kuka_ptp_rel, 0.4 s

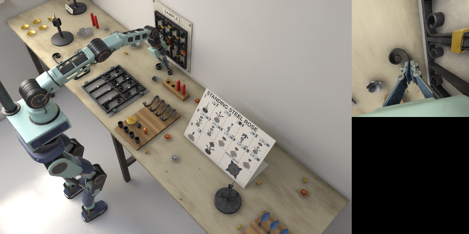R joints 5 75 17 37 -28 57 -81, 795 -33 29, 25 -13 -96, 97 5 25, 3. Torso joints 399. Base. Camera -162 -1185 1468, 40 45 -80, 74 -67 0

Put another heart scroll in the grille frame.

PTP_REL {A1 0.13, A2 -7.24, A3 -1.14, A4 7.65, A5 0.78, A6 1.39, A7 5.71}
GRIP(0.0)
